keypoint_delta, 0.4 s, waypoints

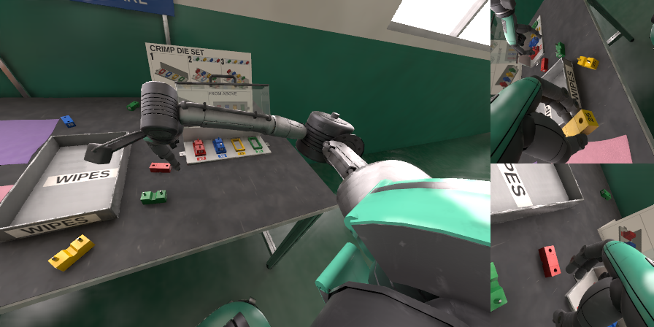R -160 323 328, 18 97 17, -72 1 69, 50, tips 15 14 124, 24 80 125, 6 80 125, -10 40 66, -21 39 60. L -461 272 26, -14 97 22, -85 0 -52, 18, tips 17 -30 124, 25 -63 125, 7 -63 125, -11 -43 56, -22 -42 51. Base. Head -37 33. Camera 406, 10 68 73, 99 -14 0

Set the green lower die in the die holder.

R472502462486500454542499499t500499500i500500500m500500500r500500500l500500500 L500499500513500507488500492t503463483i496519492m498518491r500500500l501501501 B500500500
